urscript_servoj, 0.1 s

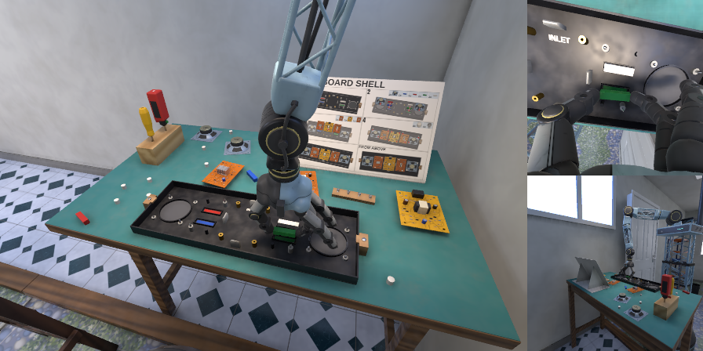R joints 43 76 11 114 26 -15 5, 473 -235 47, 8 2 -100, 32 -95 0, 51, tips 0 -38 176, 30 111 167, 0 36 178, -30 111 167. Torso joints 909. Base. Camera 87 -413 523, 69 41 -60, 48 -88 -4
servoj([0.7519, 1.3310, 0.1885, 1.9972, 0.4517, -0.2550, 0.0922])
rq_move(170)
set_thumb([0.000, -0.038, 0.176])
set_index([0.030, 0.111, 0.167])
set_middle([0.000, 0.036, 0.178])
set_ring([-0.030, 0.111, 0.167])
set_torso([0.909])
set_base([0.000, 0.000, 0.0000])

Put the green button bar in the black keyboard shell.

servoj([0.7579, 1.3517, 0.1965, 1.9834, 0.4726, -0.2685, 0.1166])
rq_move(194)
set_thumb([0.000, -0.036, 0.175])
set_index([0.030, 0.111, 0.168])
set_middle([0.000, 0.032, 0.177])
set_ring([-0.030, 0.111, 0.168])
set_base([0.000, 0.000, -0.0001])
